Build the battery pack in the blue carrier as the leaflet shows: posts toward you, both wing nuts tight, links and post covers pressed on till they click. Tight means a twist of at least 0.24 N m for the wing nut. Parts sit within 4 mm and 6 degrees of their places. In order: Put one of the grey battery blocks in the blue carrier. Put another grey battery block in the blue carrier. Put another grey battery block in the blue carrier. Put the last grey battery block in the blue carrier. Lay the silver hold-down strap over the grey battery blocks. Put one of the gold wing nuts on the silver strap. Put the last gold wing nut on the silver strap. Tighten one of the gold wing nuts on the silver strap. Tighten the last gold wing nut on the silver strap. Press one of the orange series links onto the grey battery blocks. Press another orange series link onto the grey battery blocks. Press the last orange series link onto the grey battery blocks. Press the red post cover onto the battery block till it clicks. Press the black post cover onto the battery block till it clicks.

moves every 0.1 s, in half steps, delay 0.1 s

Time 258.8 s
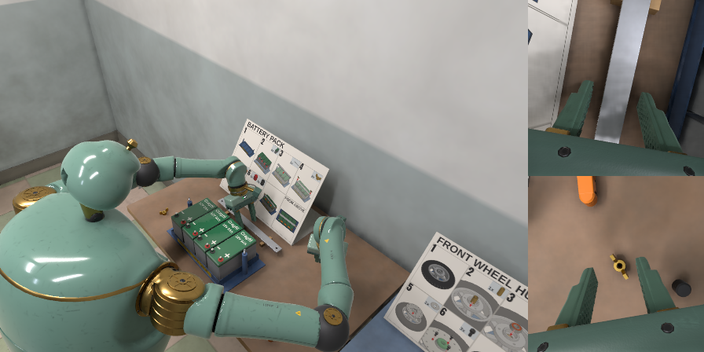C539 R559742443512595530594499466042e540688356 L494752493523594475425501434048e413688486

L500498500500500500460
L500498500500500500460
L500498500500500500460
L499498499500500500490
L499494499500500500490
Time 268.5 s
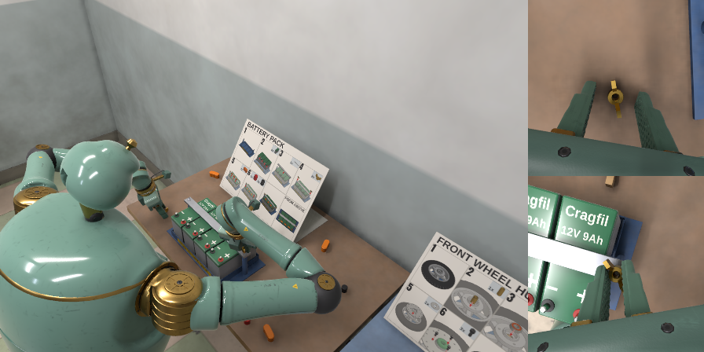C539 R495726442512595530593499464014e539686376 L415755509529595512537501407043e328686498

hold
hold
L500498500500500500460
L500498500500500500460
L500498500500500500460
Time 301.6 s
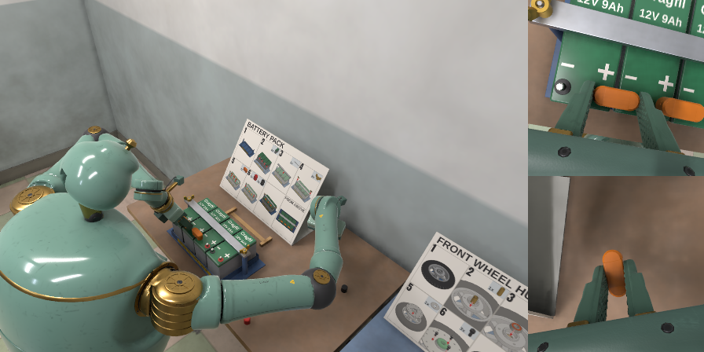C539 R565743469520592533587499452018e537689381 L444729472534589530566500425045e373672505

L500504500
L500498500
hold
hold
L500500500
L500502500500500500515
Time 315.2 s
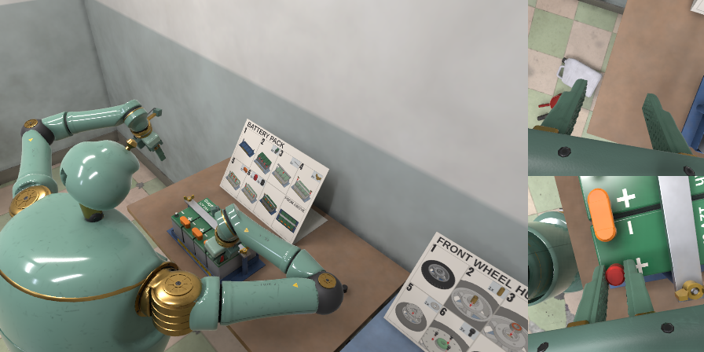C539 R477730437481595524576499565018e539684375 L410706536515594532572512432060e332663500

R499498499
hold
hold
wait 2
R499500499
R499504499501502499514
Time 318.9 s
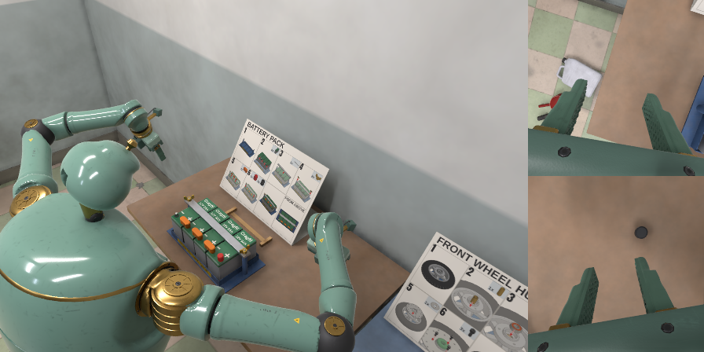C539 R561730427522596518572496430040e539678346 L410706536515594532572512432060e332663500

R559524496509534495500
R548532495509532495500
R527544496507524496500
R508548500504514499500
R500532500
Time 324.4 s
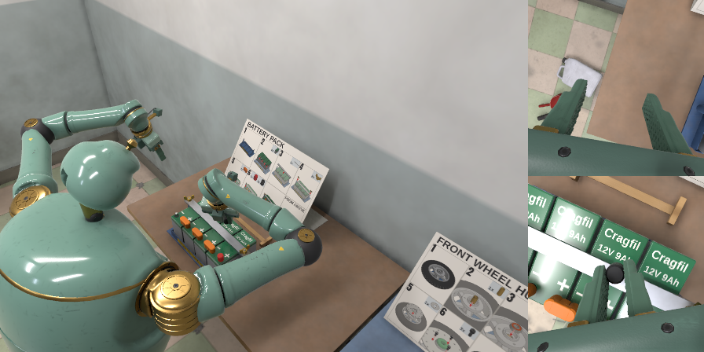C539 R477718466508594534598499480018e529676404 L410706536515594532572512432060e332662500

R397486540501476501500
R397488540501476501500
R397492540501474501500
R399500539501474501500
R407512536501474501500
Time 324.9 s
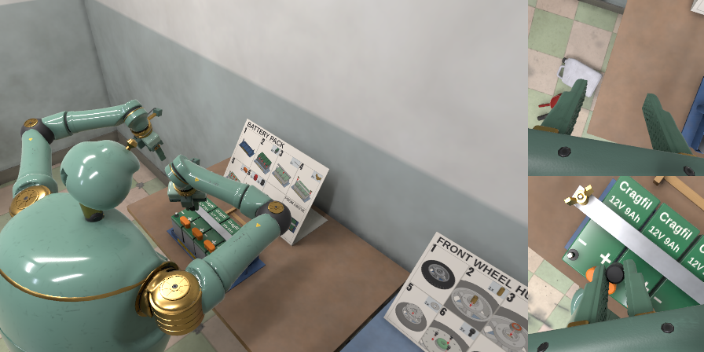C539 R449715478500594534600499503018e511674424 L410706536515594532572512432060e332662500

R442532523501480501500
R477548508501490501500
R496534501501496501500
R500512500
hold
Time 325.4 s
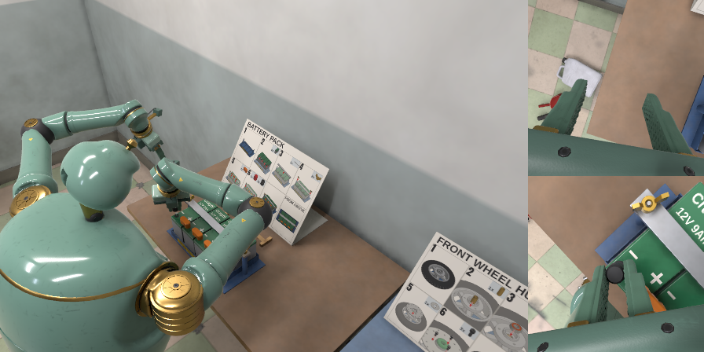C539 R436723484494594534598499518018e501679430 L410706536515594532572512432060e332662500

hold
hold
hold
R501498499
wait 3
R500508497
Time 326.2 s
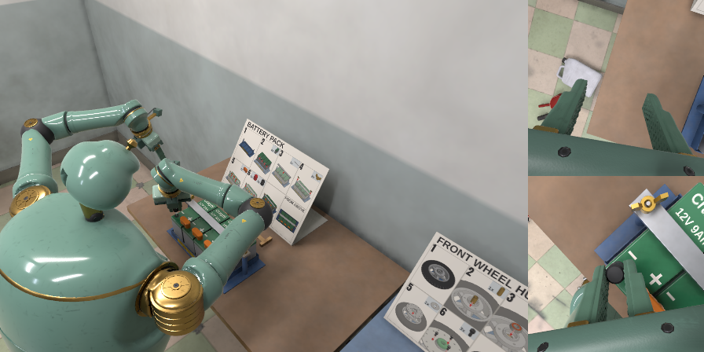C539 R436724484494594534598499518018e501679430 L410706536515594532572512432060e332662499

R500518497
R500522500
R500520500
R499518499
R499518499
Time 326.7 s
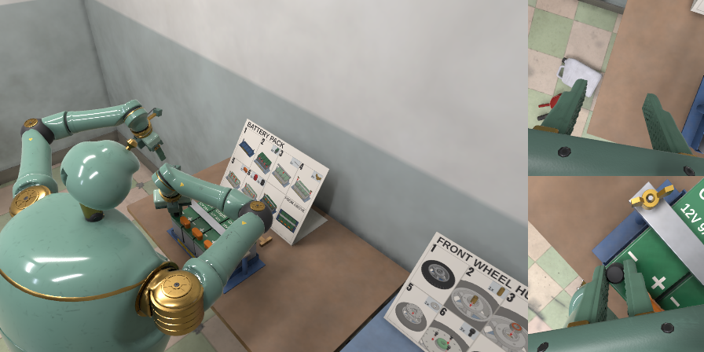C539 R436728483494594534598499518018e501681430 L410706536515594532572512432060e332662499

R499512499
R500510500500500500500
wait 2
R500504500
R500498500
hold
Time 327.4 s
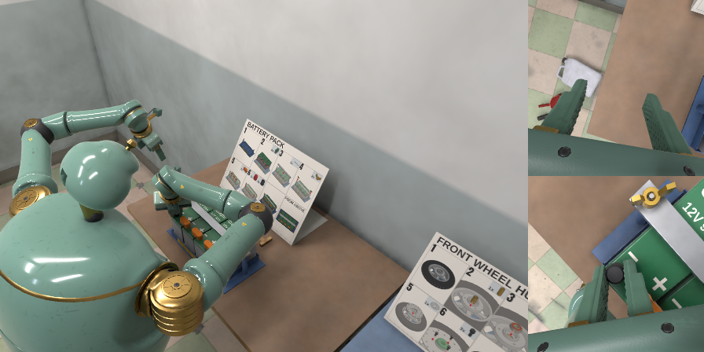C539 R436729483494593535598499518018e501682429 L410706536515594532572512432060e332662500

hold
R500500500
R500504500500500500514
R500504500500500500509
hold
hold
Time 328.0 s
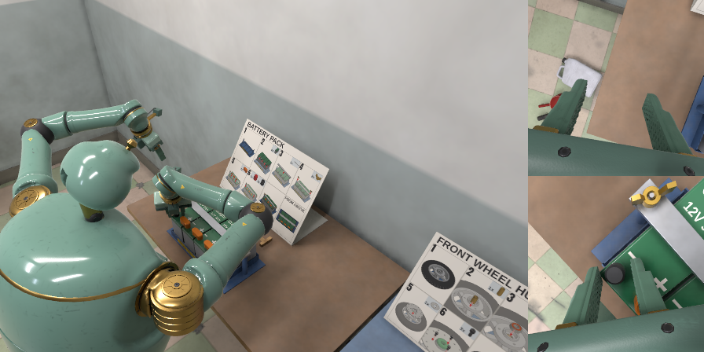C539 R436730484494594535598500518032e501683429 L410706536515594532572512432060e332662499

R500492497
R500466497
R504442496500500500533
R524450482499502499500
R549472464497506497500
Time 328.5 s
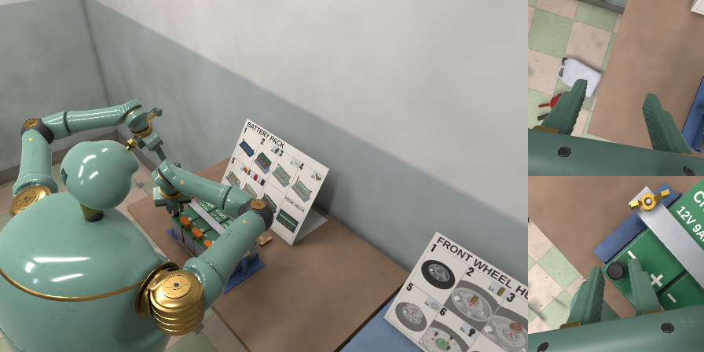C539 R436723483494594535598500518038e502678430 L410706536515594532572512432060e332662499

R570480452496508496500e556488463
R580478445496510496500
R585478441497510494500
R586478439497510494500
R586478439496510496500
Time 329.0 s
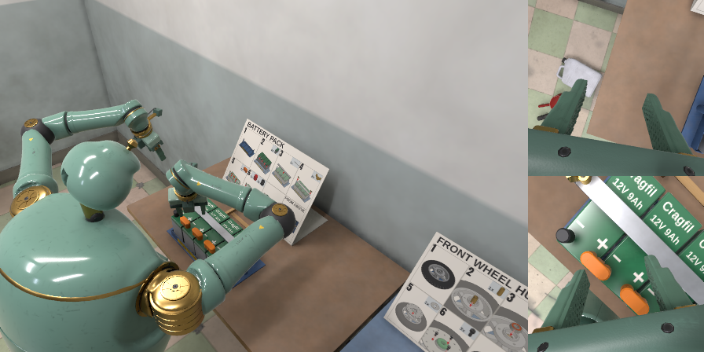C539 R454716471499594533599497511060e517673419 L410706536515594532572512432060e332663500

R586478439496510496500
R586478439494510494500
R586476439494510494500
R585478441497510494500
R583478442497508494500
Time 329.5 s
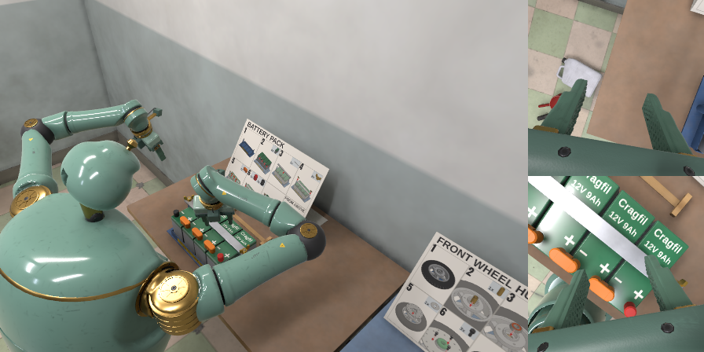C539 R477710454506595530600493502060e532668397 L410706536515594532572512432060e332663500

R572482451496508496500
R556486463496506496500
R532492478497504497500
hold
hold
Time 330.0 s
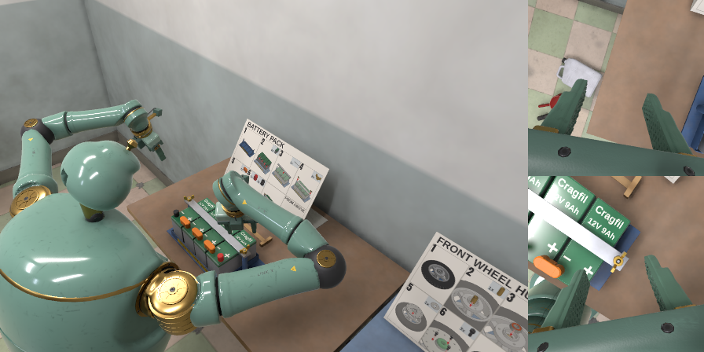C539 R493706443511595528599490496060e539666379 L410706536515594532572512432060e332663500

hold
hold
hold
hold
hold
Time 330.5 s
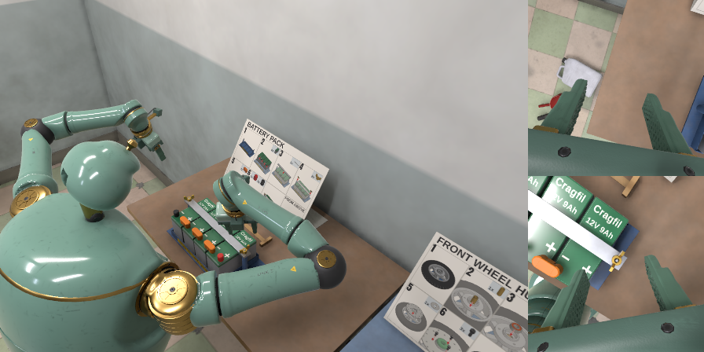C539 R494706442511595528599490496060e539666379 L410706536515594532572512432060e332663500

hold
hold
hold
hold
hold
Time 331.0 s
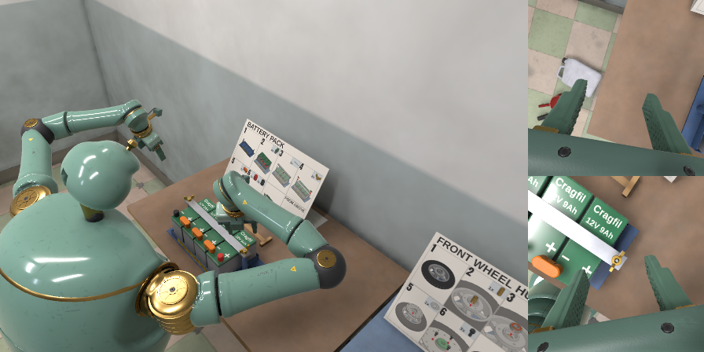C539 R494706443511595528599490495060e539666379 L410706536515594532572512432060e332663500

done
